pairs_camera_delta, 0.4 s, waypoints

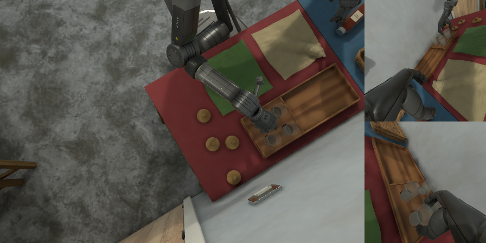R 313 -2 1216, 0 17 99, 91 40 -7, 45, tips 14 16 124, 24 76 125, 6 76 125, -10 42 56, -22 42 51. L 572 -424 1164, 0 16 99, -6 -98 16, 68, tips 15 -6 124, 24 -88 125, 6 -88 125, -10 -40 67, -21 -39 60. Base. Camera 2057, 0 -16 -99

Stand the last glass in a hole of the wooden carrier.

R: position x=+0 y=+0 z=+0 rotation rx=+0.1 ry=-0.1 rz=+0.0 grip=+12 thumb thumb_x=+0 thumb_y=-6 thumb_z=+0 index index_x=+0 index_y=+6 index_z=+0 middle middle_x=+0 middle_y=+6 middle_z=+0 ring ring_x=+0 ring_y=-3 ring_z=+3 little little_x=+0 little_y=-2 little_z=+4 | L: position x=+0 y=+0 z=+0 grip=+1 thumb thumb_x=+0 thumb_y=+0 thumb_z=+0 index index_x=+0 index_y=+0 index_z=+0 middle middle_x=+0 middle_y=+0 middle_z=+0 ring ring_x=+0 ring_y=+0 ring_z=+0 little little_x=+0 little_y=+0 little_z=+0 | base forward=+0 left=+0 turn_left=+0.0
